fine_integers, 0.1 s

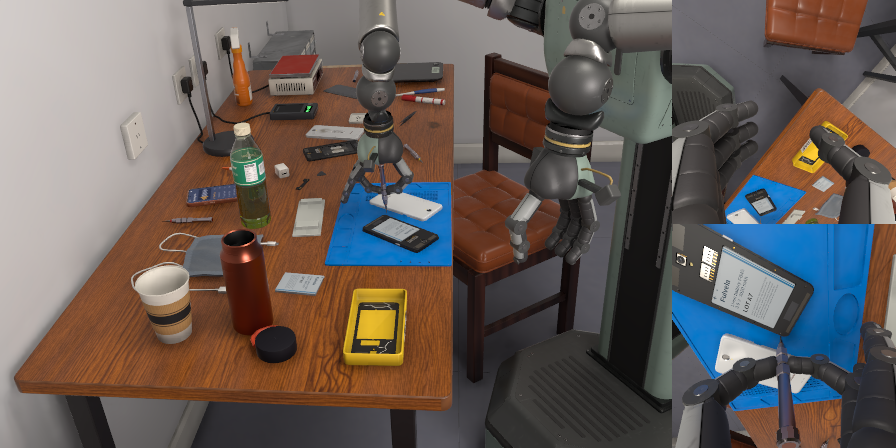R 448 -239 65, -6 -7 -100, 78 -62 0, 5, tips 0 -13 129, 23 81 144, 0 10 131, -23 81 144. L 472 291 216, 18 0 -98, 98 -2 18, 52, tips 0 36 145, 23 -34 146, 0 -34 146, -23 -34 146. Base. Camera 1056 971 770, -33 -80 -49, -90 42 -8
44817,-23941,6500,27922,13428,-1310,504,0,-1316,12912,2303,8099,14428,0,958,13062,-2303,8098,14429,47205,29134,21622,21435,21122,2025,5249,0,3591,14520,2303,-3420,14641,0,-3428,14648,-2303,-3447,14624,0,0,0

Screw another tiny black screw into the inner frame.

44818,-23917,6537,27144,14851,-1291,0,0,814,11377,2303,8152,14386,0,-2319,9776,-2303,8152,14387,47216,29138,21612,21434,21123,2017,5233,0,3600,14512,2303,-3430,14634,0,-3405,14656,-2303,-3428,14670,9,-3,1
